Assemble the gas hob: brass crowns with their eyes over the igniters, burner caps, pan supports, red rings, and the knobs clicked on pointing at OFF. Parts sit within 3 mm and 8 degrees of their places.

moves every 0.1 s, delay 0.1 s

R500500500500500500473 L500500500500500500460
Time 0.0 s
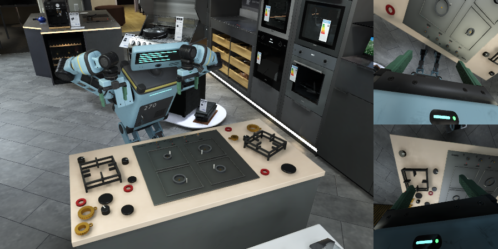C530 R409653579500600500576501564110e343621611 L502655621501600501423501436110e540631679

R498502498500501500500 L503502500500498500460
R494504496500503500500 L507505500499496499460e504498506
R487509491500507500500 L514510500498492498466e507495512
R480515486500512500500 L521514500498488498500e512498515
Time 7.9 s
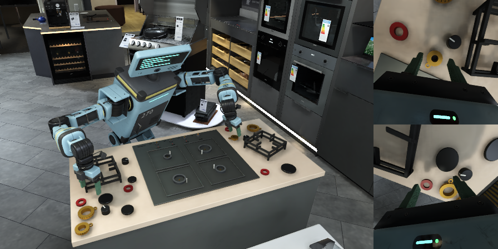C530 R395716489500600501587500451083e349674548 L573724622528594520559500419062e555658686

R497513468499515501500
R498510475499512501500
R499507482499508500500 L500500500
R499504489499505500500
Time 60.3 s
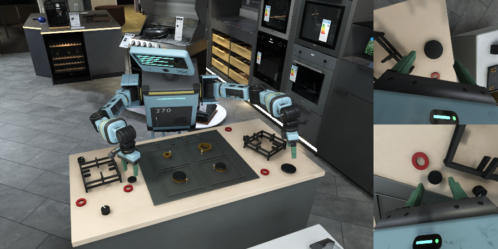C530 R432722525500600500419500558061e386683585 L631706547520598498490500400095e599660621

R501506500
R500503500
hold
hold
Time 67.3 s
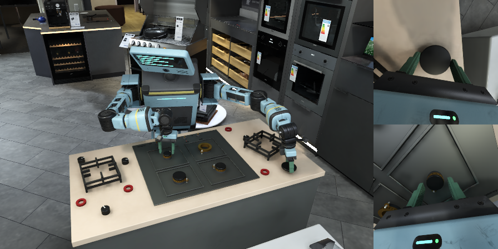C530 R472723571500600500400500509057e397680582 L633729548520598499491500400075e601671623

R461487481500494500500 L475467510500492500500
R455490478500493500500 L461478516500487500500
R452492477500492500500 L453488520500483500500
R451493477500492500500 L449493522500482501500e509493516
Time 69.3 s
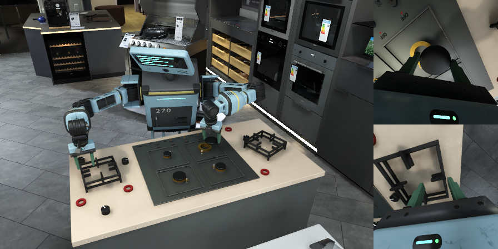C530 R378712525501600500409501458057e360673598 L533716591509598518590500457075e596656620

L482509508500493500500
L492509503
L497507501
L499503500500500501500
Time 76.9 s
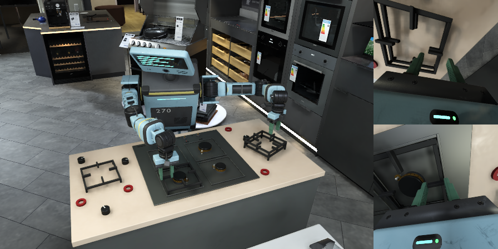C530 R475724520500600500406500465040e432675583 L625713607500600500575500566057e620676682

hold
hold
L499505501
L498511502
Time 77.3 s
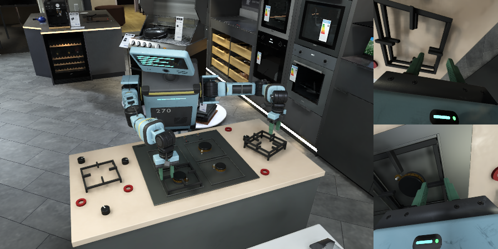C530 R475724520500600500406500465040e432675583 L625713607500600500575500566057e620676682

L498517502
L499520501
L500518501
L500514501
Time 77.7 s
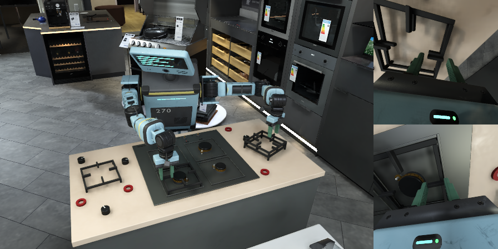C530 R475724520500600500406500465040e432675583 L624718608500600500575500566057e620677683

L500508500
L500503500
L500501500
R500500500500500500510 L500500500500500500470
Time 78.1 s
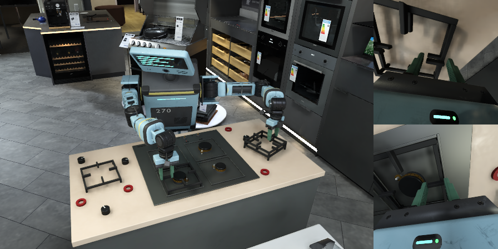C530 R475724520499600500406500465040e432675583 L624723608500600500575500566057e620677684

R500500500500500500505
hold
R500500500500500500500
hold
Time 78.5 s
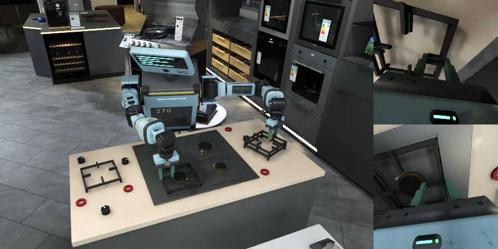C530 R476724520499600500406499465045e433674583 L624724608500600500575500566041e620677684

hold
hold
hold
R499501500
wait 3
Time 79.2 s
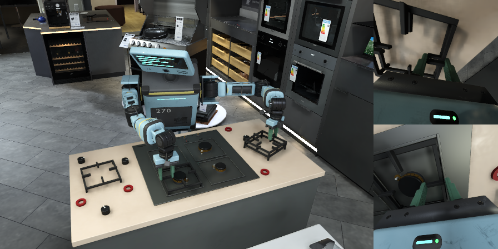C530 R475724520499600500406499465045e432675583 L624724608500600500575500566041e620677684

R499494500 L499494500
R496488500 L496487497
R482484501 L486480488499502500500
R466484502500499500500 L476476480499504501500
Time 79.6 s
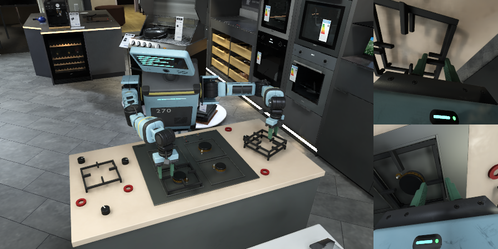C530 R474721520499600500406499465045e431673583 L623721607501600501576499566041e620677683

R453490502 L465480472499505501500
R448496502501499500511 L460488466499506501500e498485467
R446499503501498500500 L458494465499507501500
R446498503500498499500 L458495464499507501500
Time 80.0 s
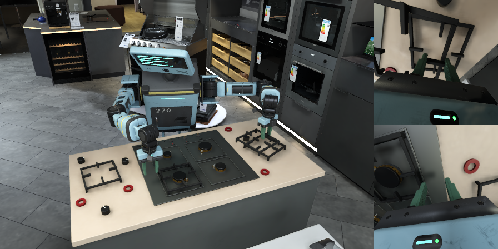C530 R454717520499600500407499463052e410673580 L608714594501600501581499559041e620672671

R445500504 L458496465499506502500
R445498503500499500500 L457494464499506502500
R446499503501498500500 L458495465499507501500e484477460
R445500503 L457497465499507501500e482475461
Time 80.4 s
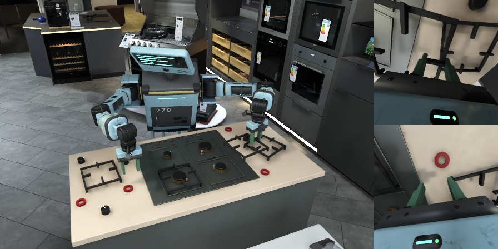C530 R430716522500600499408499461056e389673584 L590713579501600501586499551041e617667652

R445501503500499500500 L458495465499506501500
R446500503500499500500 L457497465499507502500
R445503504501498500500 L459499465499507501500
R446502503 L461499466499506501500
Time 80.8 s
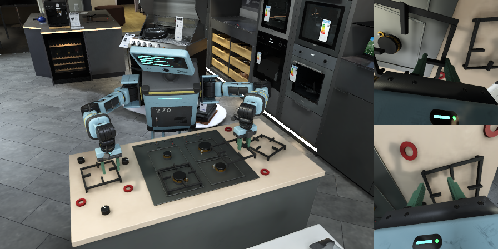C530 R406717523500600500409500459056e373674590 L572713563501600501591499542041e607659634

R447503503500499500500 L466501472499505501500
R449503503500499500500 L474503479499504501500
R459502503 L486506489499503501500
R470501502500499500500 L495507495
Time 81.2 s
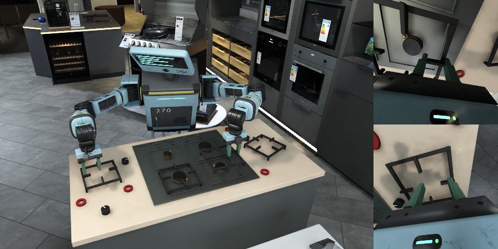C530 R384718524500600500409501458056e362675596 L559714552501600501593498536041e596658620

R483500501 L499506499
R492500501 L500502500499500502500
hold
hold
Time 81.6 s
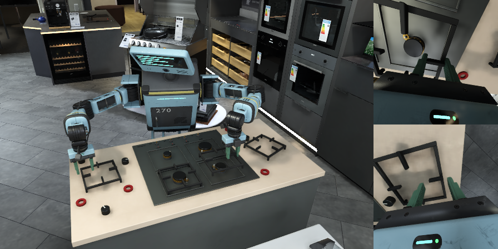C530 R377719525501600500410501457056e360675598 L559717551501600500594499535041e596660618

R500500500
hold
L500499500500500502500
L500503500e500499500
L500509500
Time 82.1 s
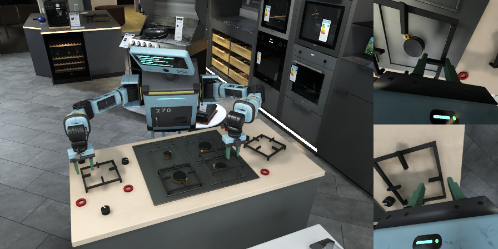C530 R377719525500600500410500457056e360675598 L559717551500600500594500535041e596660618

L500517500
L500521500
L500519500
L500513500
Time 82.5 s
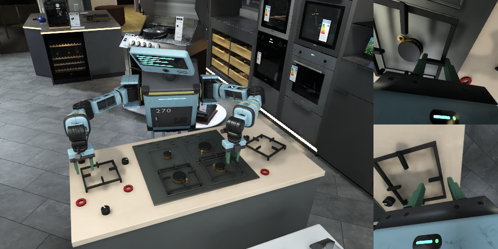C530 R377719525500600500410500457056e360675598 L559724551500600501594500535041e596662618

L499506500
L499502500
hold
hold
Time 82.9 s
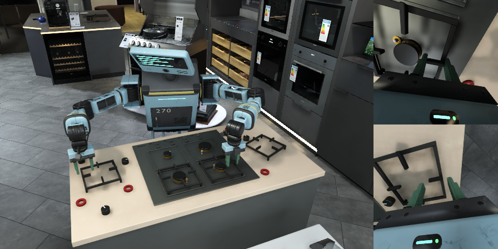C530 R377719525500600500410500457056e360675598 L559729551500600500594500535041e596664618

R500506501
R500512501
R500517501
R500519501
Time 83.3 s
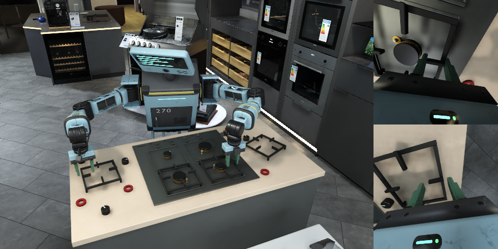C530 R377722525500600500410500457056e359676599 L559729551500600500594500535041e596664618

R499517500
R499514500
R500508500
hold
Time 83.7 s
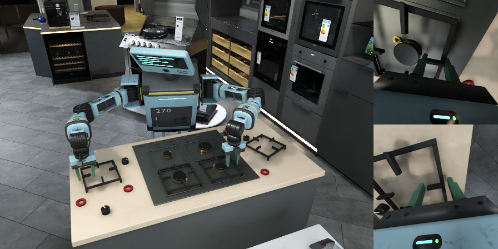C530 R377729525500600500410500457056e359680599 L559729551500600500594500535041e596664618

hold
R500500501499500500470 L500500501500500500510
L500500501500500500505
hold
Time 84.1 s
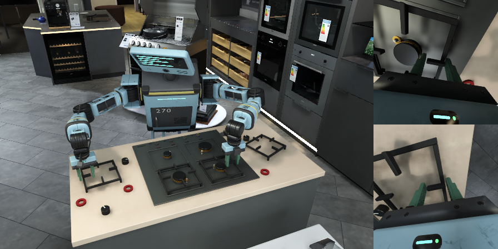C530 R377729525500600500410500457042e359680599 L559729551501600500594499535051e596664617

R500500499 L500501500
hold
hold
hold
R501494500 L500494500
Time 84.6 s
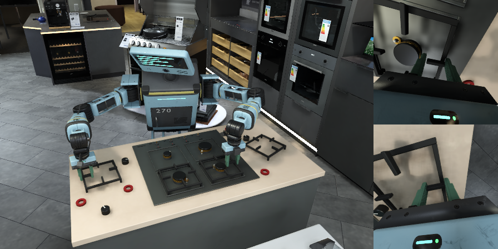C530 R377729525500600499410500457040e358680599 L559729551500600500594500535046e596664618

R503488502 L501487501
R513479506 L505477504500499500500
R524475512501501499500 L511471510500498500500
R536477518 L523476520500496500500
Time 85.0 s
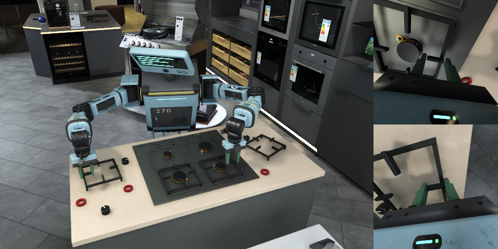C530 R378727525499600499410499457040e358679600 L559725551500600501594500535046e597662619

R542484522501501499500 L534489529500495500511e526497533
R546488524 L540496533500494500500e527500537
R547490523500501498500 L540498533500494500500e526504540
R547492523501502498500 L540500534500494500500e523508539
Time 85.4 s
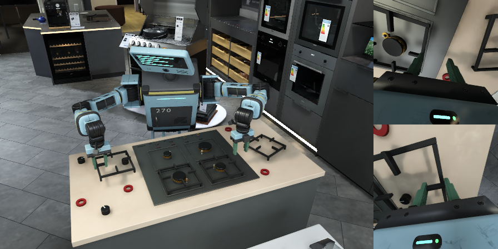C530 R396718535498600499409498459040e358677600 L572716563500600500591500542057e606660632

R547491524 L540500533500494500500e521509542
R547491524501501499500e511497491 L540501534501493500500e519510542
R546491524500501499500e515496489 L540501534501493500500
R546492524501501498500e516496489 L540501534500494500500
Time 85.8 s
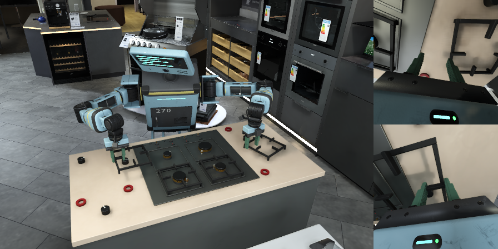C530 R414716543499600500408499461040e362676596 L587717576500600500587500549057e616664650

R547494524501501498500 L540503534500494500500
R547494523 L540503533500494500500
R546494523501501499500 L540503533501494499500
R544495523501502499500 L538503532501494499500
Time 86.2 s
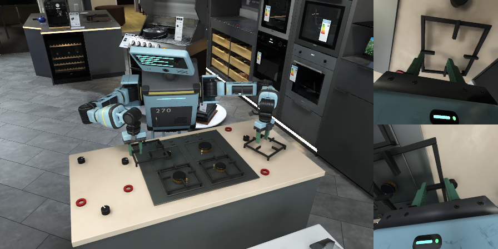C530 R436713555499600499407499463040e371675591 L606718592499600500581501558057e620670668

R542495522e524491489 L535504531500494500500
R535499518e520487492 L529503525500495500500
R526502513500501498500e514491495 L521502517500497500500
R514506507 L511501509
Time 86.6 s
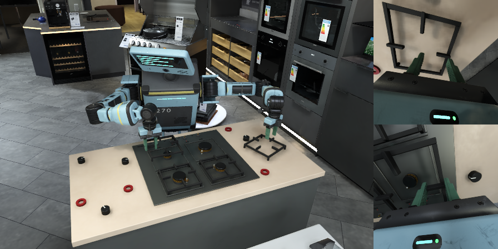C530 R454712564498600499406498465040e382672586 L621719605499600500576501565057e620676681

R505507503 L504501504
R501505501 L501500501500499499500
hold
R500499500 L500500501500500500500
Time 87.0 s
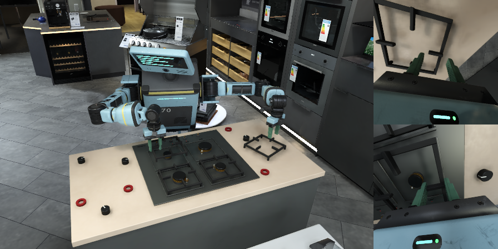C530 R458716566499600499406499466040e385672585 L624720608500600500575500566057e620677683

hold
R500498500501500498500 L500500500
hold
R500499500
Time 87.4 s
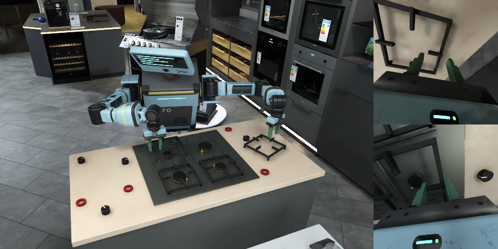C530 R458716566499600499406499465040e384672585 L625720608500600500575500566057e620677684

R500504500
R500510500
R500516501
R500521501501499498500
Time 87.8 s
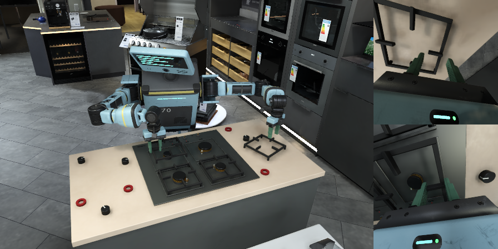C530 R458718566500600500406500466040e384674585 L625720608500600500575500566057e620677683

R500519501
R500512500
R501506500500500499500
R501503501
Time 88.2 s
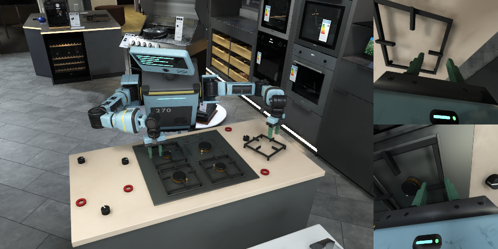C530 R457726566501600500406501465040e383678585 L624720608500600500575500566057e620677683

R501500501
hold
hold
L499504501
L499508501
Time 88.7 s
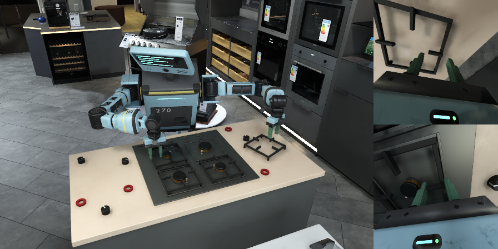C530 R457728566500600500406500465040e383679585 L624720608500600500575500566057e620677683

L499513501
L499515501
L500513501
L500509500
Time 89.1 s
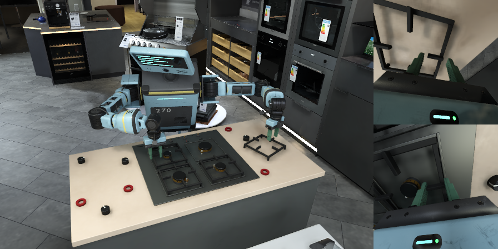C530 R458728566500600500406500465040e383679585 L624725608500600500575500566057e620677684

L500505500
hold
hold
R500500500500500500510 L500500500500500500470
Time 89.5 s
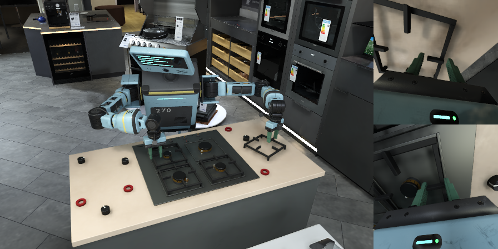C530 R458728566500600500406500465040e383679585 L624727608500600500575500566057e620678685

hold
hold
hold
hold
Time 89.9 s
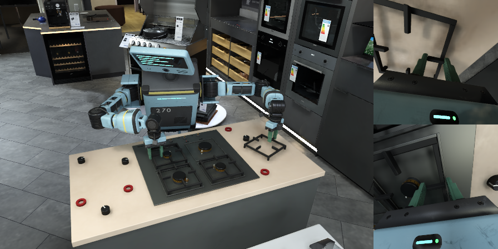C530 R458728566500600500406500465050e383679585 L624727608500600500575500566041e620678684

hold
R500493500 L499493500500500500490
R499486498 L496487500500500500490
R494479488 L484479498500502500490
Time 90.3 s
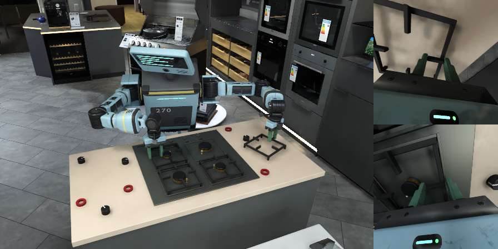C530 R458726566500600500406500465050e383678585 L624726608500600500575500566040e620678684

R488478476500499500500 L471474496500504500500
R481487464 L458477494499505501500
R476497454500498500510 L450485494499506502500
R474503450 L447489494499507501500
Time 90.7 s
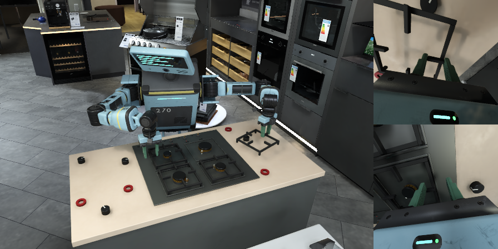C530 R452719554500600500407501464050e383675586 L610717607501600501579499562040e620676682

R475505450499498500500 L447490493499507501500
R475507450499498501500 L446490493499507502500
R475507450499498501500 L446491494500507502500
R476508452 L447492494500506502500
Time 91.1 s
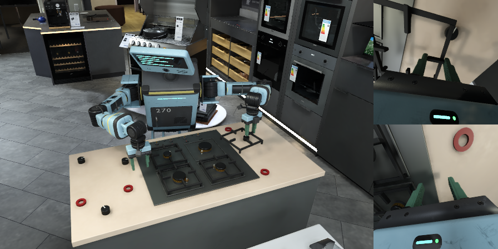C530 R441721532500600501408500461060e385675585 L587714604501600500585499553040e620672673

R477508454499498500500 L447493494500506502500
R481507461 L447493494499507502500
R486505471499499501500 L446493494499507502500e487473463
R492503482499499501500 L446494494499507501500e484470461
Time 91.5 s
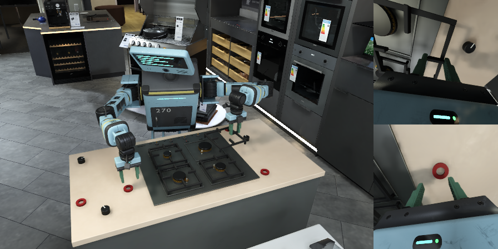C530 R432724514501600501409501459060e395675582 L565712601501600501590499544040e618667658

R496501491 L449494494499506501500e481475461
R498500496 L456498495500505502500
L467500495500504502500
L481505497
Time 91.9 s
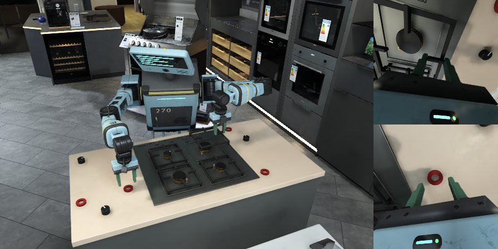C530 R430725510500600500409500459060e400675581 L544711599501600501593498537040e610656640

L491507499499501502500
L498505500
L500501499
hold
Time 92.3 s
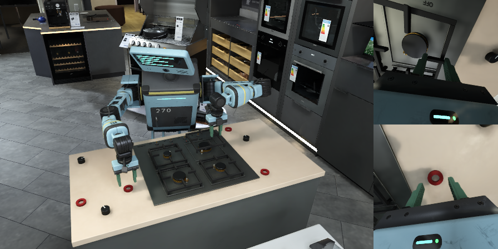C530 R430725510500600500409500458060e400675581 L541713598501600501594499535040e608656635

L499499500
hold
L500498500499500502500
hold
hold
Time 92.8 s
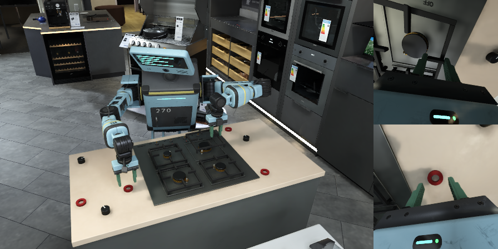C530 R430725510500600500409500458060e400675581 L541714598500600500594500535040e608657636

L499504500
L499510500
L500517500500501500500
L501520499
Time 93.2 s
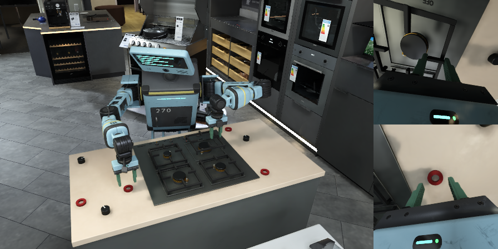C530 R430725510500600500409500459060e400675581 L541717598500600500594500535040e608658635

L500518500e498504498
L500512500e498502499
L499505500499500501500
L500502500
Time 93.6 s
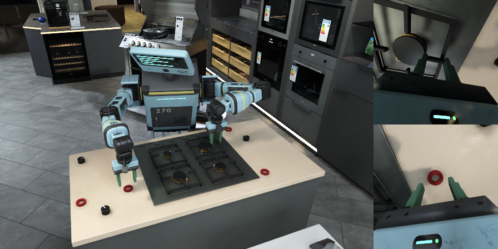C530 R430724510500600500409500459060e400675581 L541725598501600500594499535040e608660634

hold
hold
L499498500
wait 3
R500504500
R501509500
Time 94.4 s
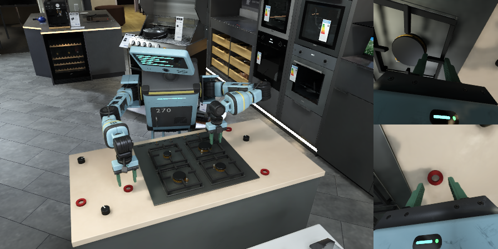C530 R430725510500600500409500458060e400675581 L541725598501600500594499535040e608660634

R501515501
R500517500
R500515500
R500510500
